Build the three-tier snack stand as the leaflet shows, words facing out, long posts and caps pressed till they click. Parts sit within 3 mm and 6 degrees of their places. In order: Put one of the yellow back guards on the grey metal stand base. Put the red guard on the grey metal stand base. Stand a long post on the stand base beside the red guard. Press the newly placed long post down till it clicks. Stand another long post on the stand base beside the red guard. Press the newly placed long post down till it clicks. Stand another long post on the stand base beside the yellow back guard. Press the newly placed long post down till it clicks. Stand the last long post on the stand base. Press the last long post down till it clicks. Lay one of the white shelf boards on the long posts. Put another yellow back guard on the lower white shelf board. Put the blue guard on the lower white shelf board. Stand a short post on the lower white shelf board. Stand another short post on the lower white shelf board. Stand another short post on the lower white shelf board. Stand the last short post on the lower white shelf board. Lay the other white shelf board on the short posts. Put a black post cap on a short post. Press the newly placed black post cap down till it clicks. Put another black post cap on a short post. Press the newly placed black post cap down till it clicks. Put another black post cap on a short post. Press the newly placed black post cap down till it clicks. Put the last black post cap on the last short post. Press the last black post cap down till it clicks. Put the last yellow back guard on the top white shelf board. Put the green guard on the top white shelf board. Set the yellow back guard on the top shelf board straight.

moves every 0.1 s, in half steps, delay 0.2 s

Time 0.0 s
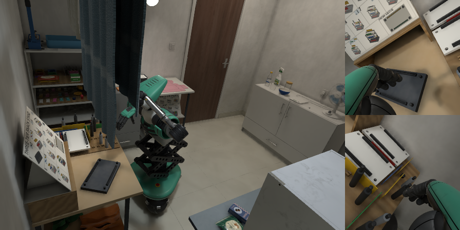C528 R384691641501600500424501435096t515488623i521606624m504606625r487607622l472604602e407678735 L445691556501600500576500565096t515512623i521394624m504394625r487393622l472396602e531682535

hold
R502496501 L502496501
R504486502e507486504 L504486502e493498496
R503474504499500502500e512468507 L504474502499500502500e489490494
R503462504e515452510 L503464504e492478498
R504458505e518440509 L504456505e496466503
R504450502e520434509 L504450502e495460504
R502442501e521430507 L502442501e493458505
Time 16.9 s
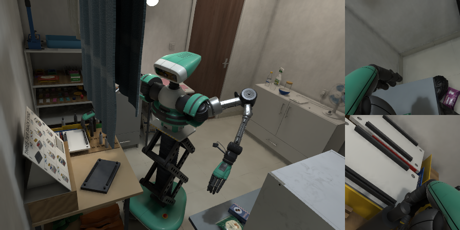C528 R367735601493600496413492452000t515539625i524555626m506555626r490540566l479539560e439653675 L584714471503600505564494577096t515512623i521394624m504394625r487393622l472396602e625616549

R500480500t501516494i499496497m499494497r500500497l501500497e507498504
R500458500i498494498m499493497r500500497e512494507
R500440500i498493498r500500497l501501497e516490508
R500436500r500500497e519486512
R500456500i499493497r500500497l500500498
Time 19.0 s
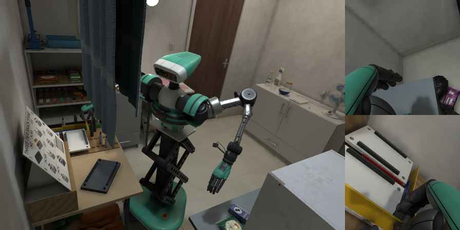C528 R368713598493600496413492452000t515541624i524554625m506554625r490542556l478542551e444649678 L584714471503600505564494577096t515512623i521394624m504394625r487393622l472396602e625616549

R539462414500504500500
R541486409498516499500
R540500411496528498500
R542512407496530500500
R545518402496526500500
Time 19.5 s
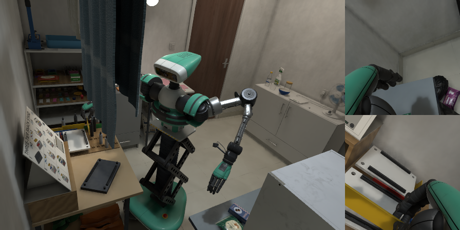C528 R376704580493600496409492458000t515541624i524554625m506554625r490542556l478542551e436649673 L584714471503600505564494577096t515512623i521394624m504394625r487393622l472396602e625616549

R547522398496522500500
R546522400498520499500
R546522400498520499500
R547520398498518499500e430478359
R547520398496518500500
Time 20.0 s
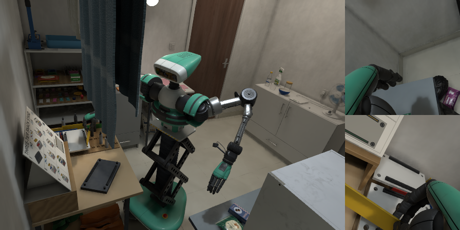C528 R388709555492600495403491479000t515541624i524554625m506554625r490542556l478542551e411645651 L584714471503600505564494577096t515512623i521394624m504394625r487393622l472396602e625616549

R546518400497518501500
R549522399498518499500
R548520401498518499500e496506358
R544518412496518500500
R537516427496516500500
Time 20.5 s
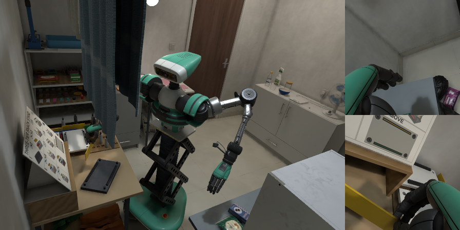C528 R400715530491599494400491495000t515541624i524554625m506554625r490542556l478542551e399642613 L584714471504600505564494577096t515512623i521394624m504394625r487393622l472396602e625616549

R531522437498512499500
R525530445498508499500
R517542464
R508546481
R503530495499500502500e507508483
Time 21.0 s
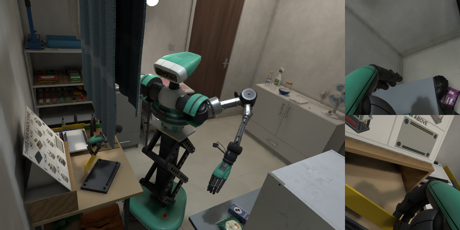C528 R409722513491599494401492507000t515541624i524554625m506554625r490542556l478542551e403647588 L584714471503600505564494577096t515512623i521394624m504394625r487393622l472396602e625616549

R500512500e502502496
Re500498500
hold
hold
R500500500499500497500
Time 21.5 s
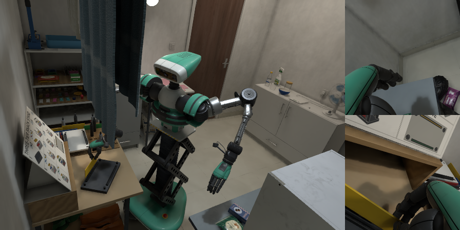C528 R410727511491599493401491507000t515541624i524554625m506554625r490542556l478542551e405650584 L584714471503600505564494577096t515512623i521394624m504394625r487393622l472396602e625616549

R500504500
R500512500
R500518500498500499500
R499522502
R499520502
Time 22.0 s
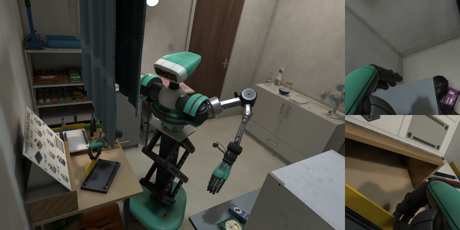C528 R410729511492599493401493507000t515541624i524554625m506554625r490542556l478542551e405651584 L584714471503600505564494577096t515512623i521394624m504394625r487393622l472396602e625616549

R500512504
R502504505
R500504504504500500500
R499506497509500500500
R499506493510500498500
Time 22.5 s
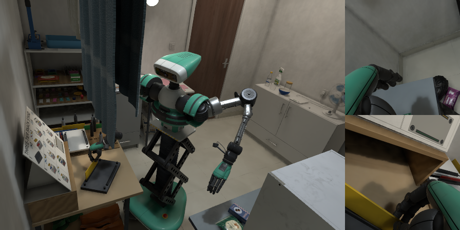C528 R410732512492599492401493507000t515541624i524555625m506554625r490542556l478542551e405652585 L584714471503600505564494577096t515512623i521394624m504394625r487393622l472396602e625616549

R499506493510500498500
hold
hold
Rt502513495i498492497m500493496
hold
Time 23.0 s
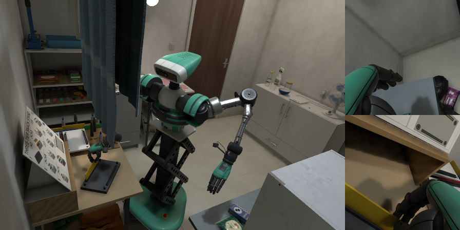C528 R410733511493600500400493507000t515541624i523554625m506554625r490542556l478542551e406653581 L584714471503600505564494577096t515512623i521394624m504394625r487393622l472396602e625616549

Rt501510497i499494498m500495497
Rt500504499i500498499m500498499
Rt500499500i500501500m499501501
Ri500502500m499502501
Rt500499500i500502500m500502500
Rt500498500i500503500m500503500
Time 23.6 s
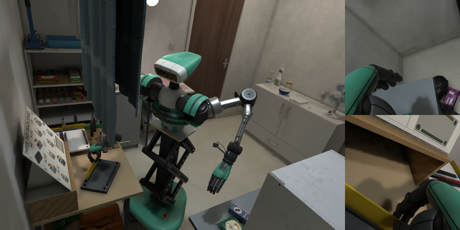C528 R410733511493600500400493507001t515539624i523556625m506555626r490542556l478542551e406653581 L584714471503600505564494577096t515512623i521394624m504394625r487393622l472396602e625616549

Rt500493500i500506500m500505500r500499501l500499501
Ri500505500m500505500r500497503l500498504
Ri500502500r500498506l500499503
Rl501498503
R500498500r500500503l501499504
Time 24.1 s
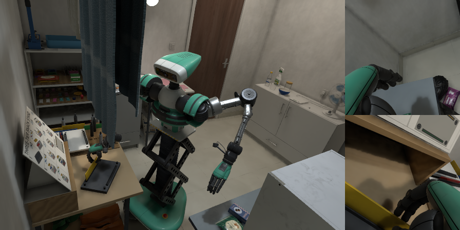C528 R410733511493600500400493507014t514533624i523562625m506561625r490540560l478540554e406653581 L584714471503600505564494577096t515512623i521394624m504394625r487393622l472396602e625616549

R500488500r500500502
R500478500i500501500r500500502l500501503
R500472500r500500502l500500502
R499472502r500500502
R489464508r500500502e493474510
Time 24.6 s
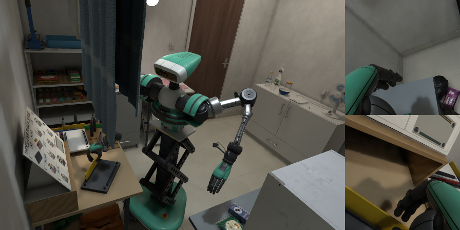C528 R410731511493600500400493507014t515532624i523562625m506562625r490540564l478539559e406652582 L584714471503600505564494577096t515512623i521394624m504394625r487393622l472396602e625616549

R480458517e489468521
R470466523500496500500e485476537
R465484527501490498500t500498500i500502500m500502500
R454500537502484496500
R442504546502482496500
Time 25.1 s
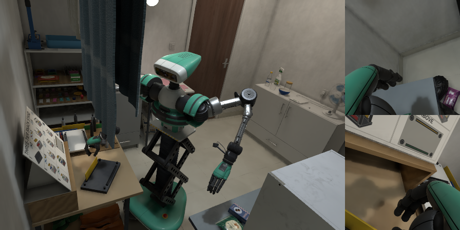C528 R404722515493600499400493504016t514532624i523563625m506562625r490540566l478539560e402646589 L584714470503600505564494577096t515512623i521394624m504394625r487393622l472396602e625616549

R427504557501480498500
R417506567501480498500e491490599
R412508571501478498500e497488605
R412508571500478496500e504490604
R412508571500478496500e510498596
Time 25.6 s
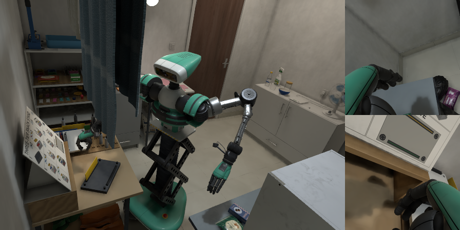C528 R388724528495600500401495488019t514530624i523564625m506564625r490540566l478539560e399645607 L584714470503600505564494577096t515512623i521394624m504394625r487393622l472396602e625616549

R411506570501478498500e516500590
R412508571501476498500e519500580
R412508571501476498500
R412508571501478498500
R412504569501478498500
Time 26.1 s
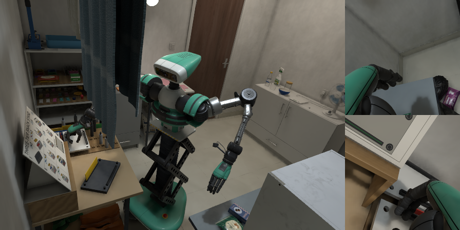C528 R365726545498600500405498468019t514530624i523564625m506564625r490540566l478539560e402644630 L584714471503600505564494577096t515512623i521394624m504394625r487393622l472396602e625616549

R423506561501480498500
R438504549501484498500
R464502529
R485500510
hold
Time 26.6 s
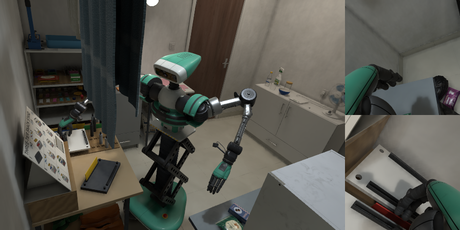C528 R346727560500600501412501452019t514530624i523564625m506564625r490540566l478539560e406645640 L584714471503600505564494577096t515512623i521394624m504394625r487393622l472396602e625616549

hold
hold
hold
R502500501
hold
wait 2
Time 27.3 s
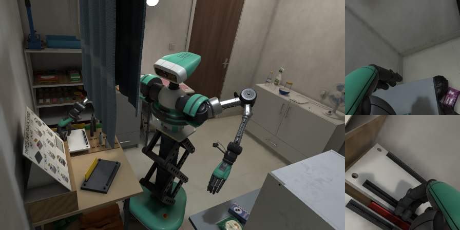C528 R345728561500600501412501452019t514530624i523564625m506564625r490540566l478539560e406645641 L584714471503600505564494577096t515512623i521394624m504394625r487393622l472396602e625616549

R501522498498498499500
R501542498t501503500i500499500m500497500
R500548500t501505500i500497500m500495500
R500536500t500505500i500497500m500495500
R500520500t500505500i500496500m500495500e494498486
R503506499t500502500i500496500m500499500
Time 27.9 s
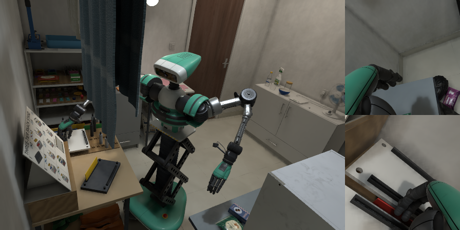C528 R345735561501600500413501451012t515534624i523562625m506560625r490540566l478539560e405647638 L584714471503600505564494577096t515512623i521394624m504394625r487393622l472396602e625616549

R507500504t501500500
R514500507t501502499i500501500m500498499
R518500509t501509497i499497499m500494498r500500499l501500499
R518500509t501517494i499493497m500491496r500500497l501500497
R518500509t502521493i499490497m499488495
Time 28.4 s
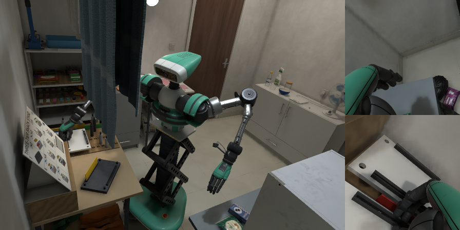C528 R347737561501600500413501451010t515535625i524560625m506560626r490540566l478539560e405646638 L584714471503600505564494577096t515512623i521394624m504394625r487393622l472396602e625616549

R518498509t501515495i499493498m499491496
Rt500504499i499498500m500497499r500500501l500500501
Rt500499500i499501500m500501500r500500502l500500502
R500500500t500498500i500502500m500502500
Rt500498500i500502500m500502500
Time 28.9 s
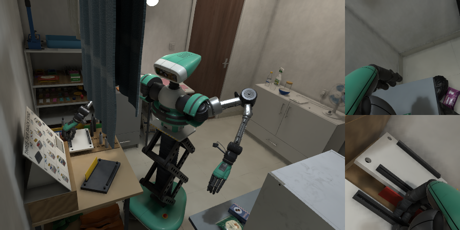C528 R351737563501600500413500452008t515536624i524559625m506559626r490540563l479539557e406646642 L584714471503600505564494577096t515512623i521394624m504394625r487393622l472396602e625616549

Rt500497500i500503500m500503500
Rt500497500m500504500
Ri500501500
hold
hold
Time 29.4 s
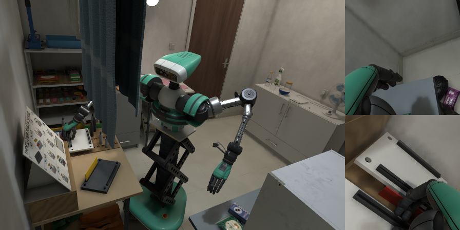C528 R351737564501600500413501451017t515532624i523563625m506564626r490540565l479539559e406646642 L584714471503600505564494577096t515512623i521394624m504394625r487393622l472396602e625616549

R500496500t500499500
R496484498
R491472495
R473474486502500496500r500500501
R458486478504500493500m500499500l500500501
R446494469505500491500
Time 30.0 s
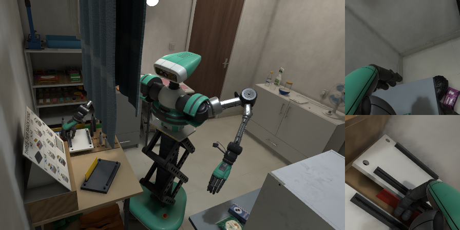C528 R349733563501600500413501451018t515531624i523563625m506565626r490540565l479539559e406645641 L584714471503600505564494577096t515512623i521394624m504394625r487393622l472396602e625616549

R444496468504500493500
R445496471505500496500
R453496477505500496500
R472496485
hold
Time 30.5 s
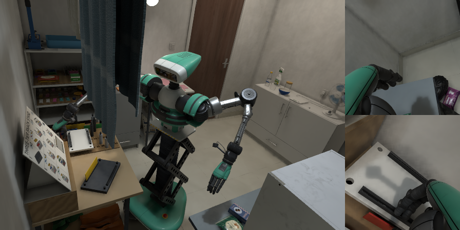C528 R338732556507600504413508451018t515531624i523563625m506564626r490540566l479539560e402645629 L584714470503600505564494577096t515512623i521394624m504394625r487393622l472396602e625616549

hold
hold
R499500502
R499502502
R499510502
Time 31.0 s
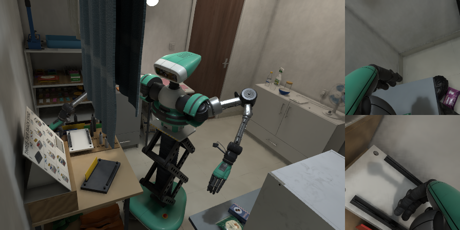C528 R334731554508600505413509452018t515531624i523563625m506564626r490540566l479539560e401646624 L584714471503600505564494577096t515512623i521394624m504394625r487393622l472396602e625616549

R499518502500498500500t500503500i500497500m500496500
R500524500t500505500i500495500m500494500e498502487
R500522500t500505500i500495500m500494499
Rt500505500i500495500m500494499
R500506500t500501500i500499500m500499500
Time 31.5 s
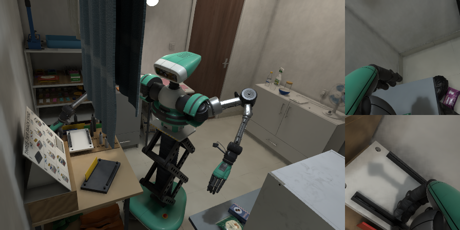C528 R334736555508600505414509451009t515535624i523559626m506559626r490540566l479539560e400647622 L584714471503600505564494577096t515512623i521394624m504394625r487393622l472396602e625616549

R493502496t501508497i500496498m500496498r500501499l500500499
R484502492t502516494i499493497m500493496r500500497l501500497
R477500488t503522492i498491497m500491496
R479500489r500500497l501501497
R486500493m499491496r500500497l501500497
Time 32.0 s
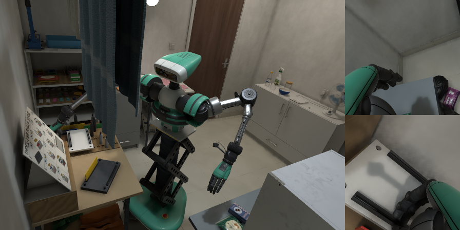C528 R331737553508600505414510451007t515535624i524558625m507557625r491540564l479539557e400648619 L584714471503600505564494577096t515512623i521394624m504394625r487393622l472396602e625616549

Rt502520492r500500497l500500498
Rr500500497l500500498
hold
Ri499491496r499501497l500501498
R500500500
Rt501510497i499495499m500495498r500500499
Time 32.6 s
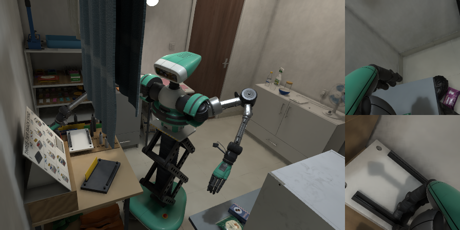C528 R330736552508600505413509451007t515536624i523557625m506557625r490540559l479540553e400648617 L584714471503600505564494577096t515512623i521394624m504394625r487393622l472396602e625616549

Rt500500501i499500500m500499500r501499502l500499501
Rt500499500i499501500m500501500
Rt500499500i500502500m500502500r500500501
Rt500499499i500502500m500502499
Rt500498500i500503500m500503500
Rt500497500i500503500m500503500
Ri500503500m500503500r500500502l501500502
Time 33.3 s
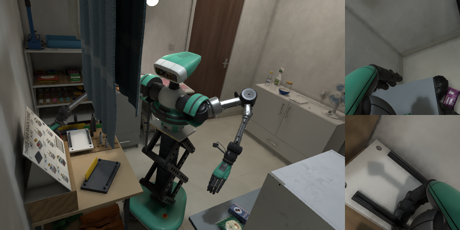C528 R330737552508600505413510451012t515533624i523560626m507560625r491540559l479539553e400648617 L584714471503600505564494577096t515512623i521394624m504394625r487393622l472396602e625616549

Rr500500503l500500503
Ri501501500r499500503l500500503
R500492500i501500500r499501503l500500503
R499480502r500501503
R503466504r500500502l500500502
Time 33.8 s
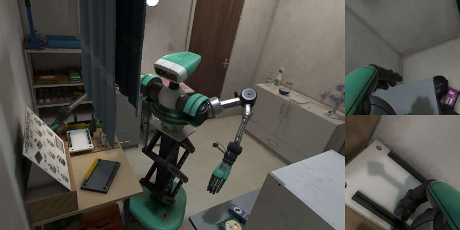C528 R330736552508600505413510451018t515530625i524564626m507563625r490540563l479539557e400648617 L584714471503600505564494577096t515512623i521394624m504394625r487393622l472396602e625616549

R507458508r500500502l500500502
R514464516497500505500
R524482528493500512500
R532500537488500519500t501503500i500498500m500499500
R537510542488500519500t501509498i499495499m499496499r500500499l501500499
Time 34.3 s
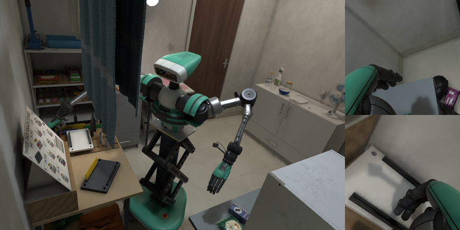C528 R331728555505600504413506451018t515530625i524563626m507563625r490540566l478539560e400645623 L584714470503600505564494577096t515512623i521394624m504394625r487393622l472396602e625616549

R531510532490500515500t500503499i500498499m500499499r500500501l501500500
R517504516t500499500i500499500m500499500
Ri500501501r500500501
hold
hold
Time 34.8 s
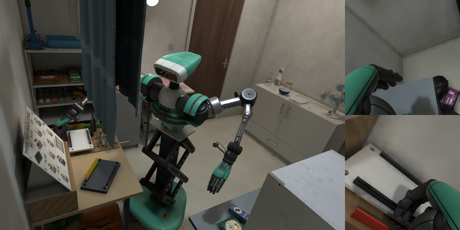C528 R337729562493600496413492451012t515534624i524561625m506561625r490540566l479539560e405646639 L584714471503600505564494577096t515512623i521394624m504394625r487393622l472396602e625616549

hold
hold
hold
R499500502
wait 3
R501520498
R501542498t500502500i500496499m500498500
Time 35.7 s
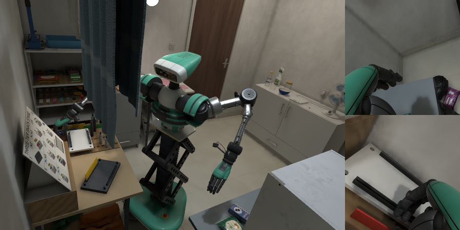C528 R337730562493600496413492451013t515533624i523561626m506561625r490540566l479539560e405646639 L584714471503600505564494577096t515512623i521394624m504394625r487393622l472396602e625616549

R501550498t500504500i500494499m500496500e491504475
R500542500i500495500m500496500
R501524498501498503500t500504500i500496500m500495500
Rt500504500i500496500m500495500
Ri500495500m500495500
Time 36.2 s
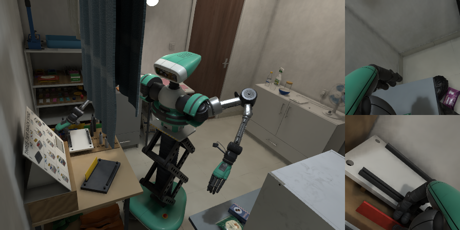C528 R337739562493600496413492451005t515536624i523556625m506557625r490540566l479539560e403647634 L584714470503600505564494577096t515512623i521394624m504394625r487393622l472396602e625616549

Rt500501500i500499500m500500499
Rt500507497i499498498m500498498r500500498l500500499
R500496500t501513495i499496497m499496497r500500497l500500497
R500480500t501513495i499495498m499495498r500500497
R500460500i499494498m499494498r500500497l501500497
